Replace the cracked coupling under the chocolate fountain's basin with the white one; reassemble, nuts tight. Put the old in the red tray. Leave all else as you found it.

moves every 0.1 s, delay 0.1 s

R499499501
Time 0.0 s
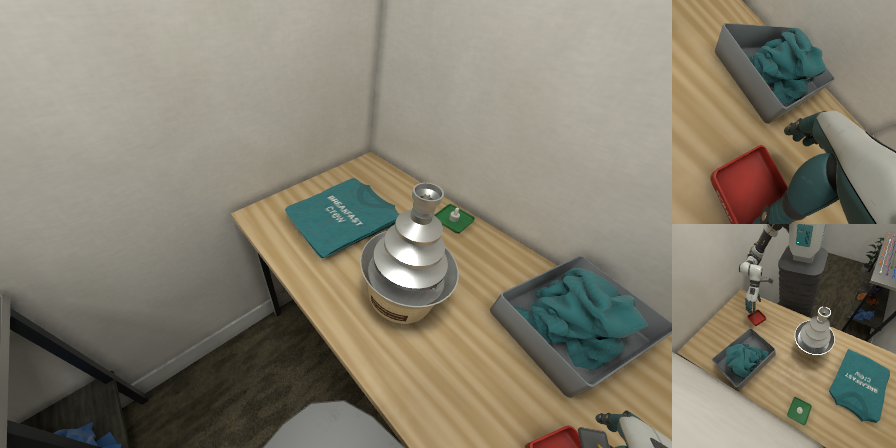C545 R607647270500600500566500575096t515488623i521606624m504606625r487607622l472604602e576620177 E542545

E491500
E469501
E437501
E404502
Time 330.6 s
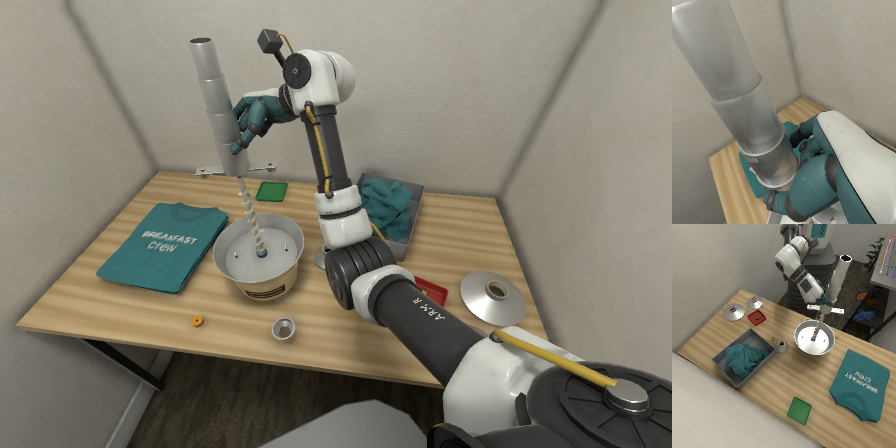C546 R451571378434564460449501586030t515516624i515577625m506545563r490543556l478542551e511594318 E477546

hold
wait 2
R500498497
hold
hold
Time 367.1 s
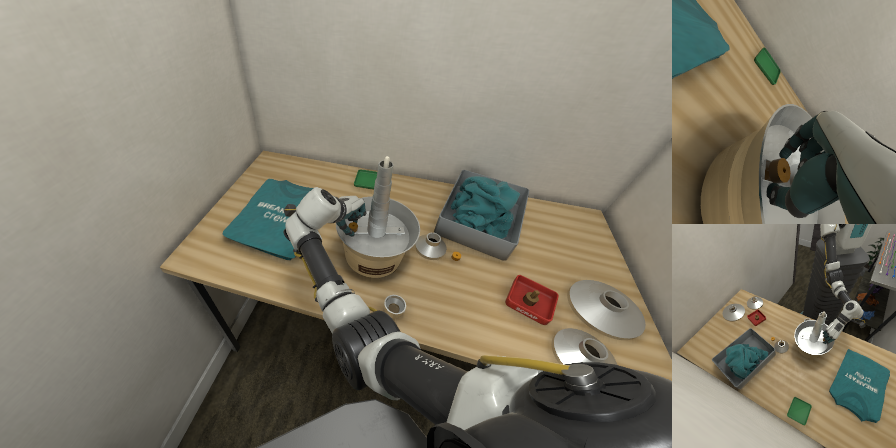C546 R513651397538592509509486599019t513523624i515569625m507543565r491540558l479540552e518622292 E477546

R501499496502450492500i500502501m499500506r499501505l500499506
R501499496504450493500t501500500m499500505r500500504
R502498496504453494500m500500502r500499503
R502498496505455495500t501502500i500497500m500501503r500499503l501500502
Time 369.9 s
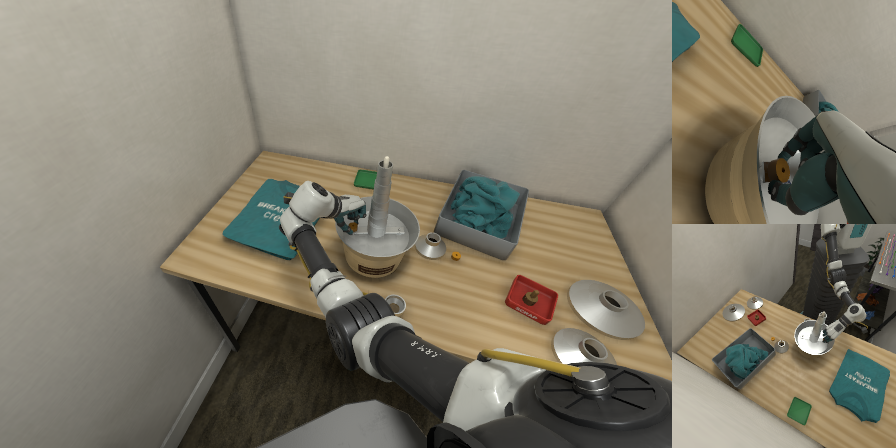C546 R513650398532595494557486581013t513527624i515563625m507545563r490543556l478542551e511610304 E477546

R500498500501507500500t501498500i501501500
R498499499498484498500t501496500i500503500
R498499497496467496500t501496500i500505500
R499499496496457495500t501497500
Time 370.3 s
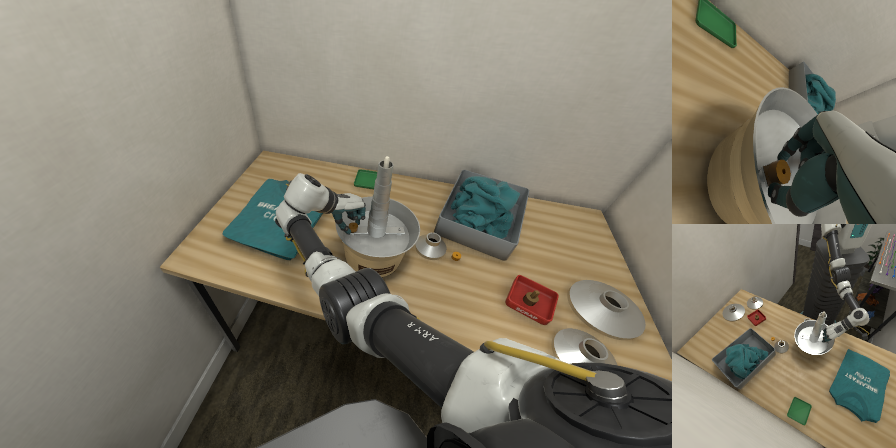C546 R513650397531595492562486577017t513523624i516566625m507545563r490543556l478542551e511609304 E477546

R499499495497451494500t501499500i500503500m500499504r500499502l500500502
R499499495499449492500i500502500m500500506r500498506l500499503
R499499495501448492500t501501500i499502500m500500506r500500505l501498506
R500498495502448492500t501501500m500500506r500499503l500499503
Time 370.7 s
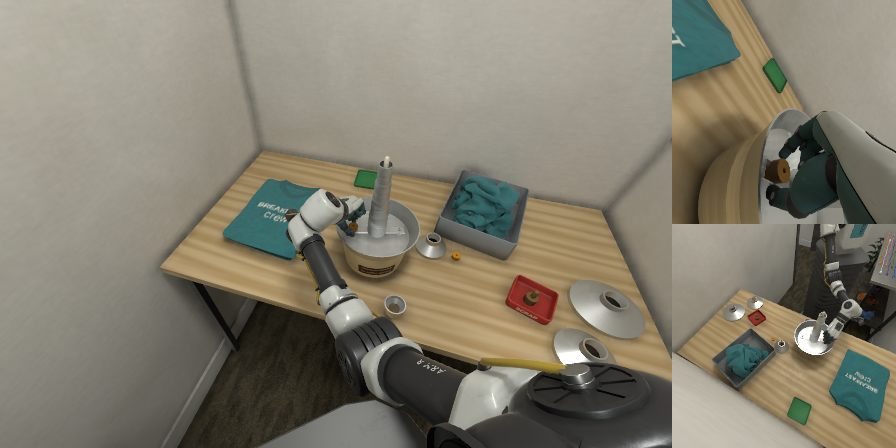C546 R513651397538592509508487599021t514521624i516569625m507544566r490541558l478541552e517620294 E477546

R502498496503449493500m500499505r500500502
R502499496504452493500m499500502r499500502l500500502
R502499496504454494500m499500502r499500503
R502499496505457496500t501505500i500495500m500500502r500499504l501499504
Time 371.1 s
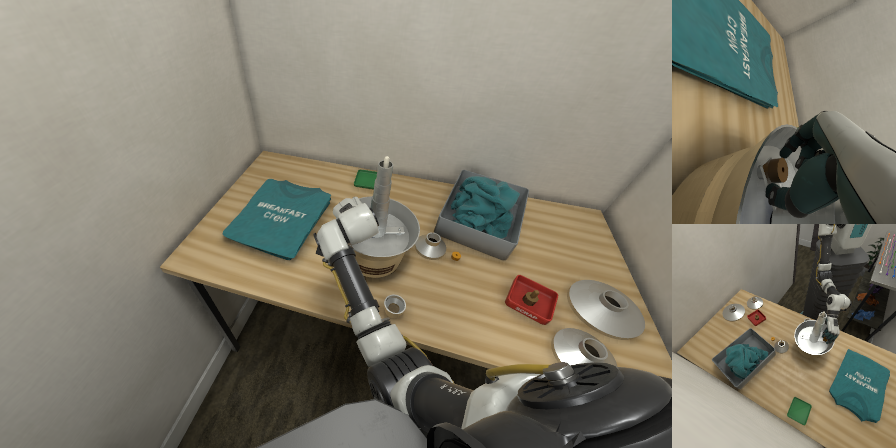C546 R513651397529586541435486575020t514522624i515571625m506544572r490541563l478540556e535628285 E477546

R502499497505458497500
R503500497505460498500t500505500i500494500m500500501
R502499498503470499500t500501500i500498500
R501499499501486500500t501507498i501493498m500500499r500500499l500500499
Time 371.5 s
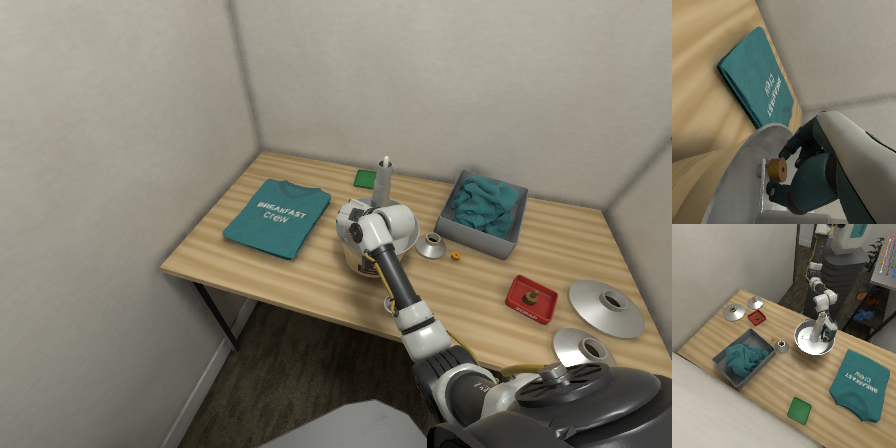C546 R513650397508582557407486533015t515526625i515567626m506544574r490540566l479539559e550627288 E477546

R498499500498507501500t501514496i502486495m500500497r500500497l500500497
R496499500495526502500t502519494i503481493l501500497
R496498500494537502500i503482494m500500497r500500497
R496498501495541503500t503519495m500500497r500500497l501501497
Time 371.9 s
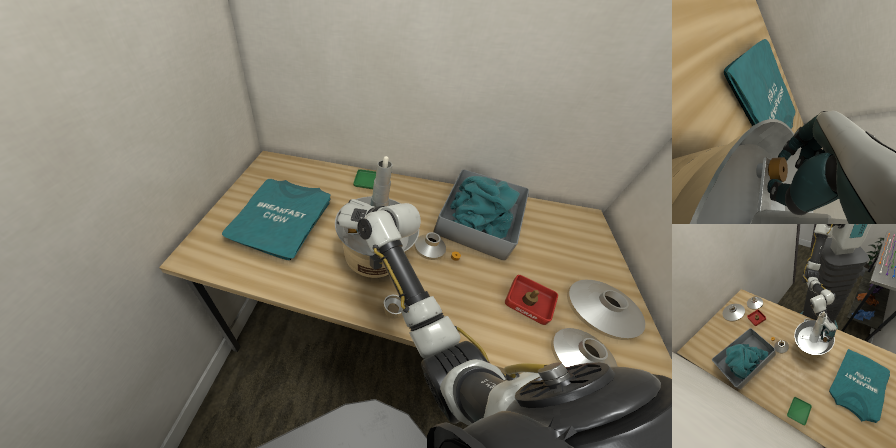C546 R513651396512584553411486542012t514528624i515564625m506544571r490540563l479539557e544628286 E477546

R496498502495543504500m500500497r500500497
R497498502495546505500m500500497r500500497
R497498503496548506500t505519494m500500497r500500497l500500498
R498498503498550506500
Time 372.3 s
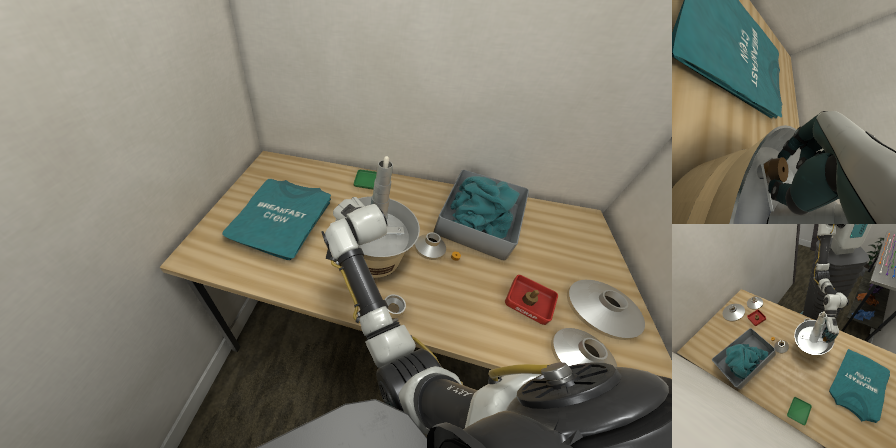C546 R513651397533588533451486586011t513528624i516564625m506544568r491540560l479540554e526626287 E477546

R498498503499551507500m500500497r500501497l500500498
R499498503500552507500
R499498503501552507500
R500498503503551507500m500501498r499501499l500501499
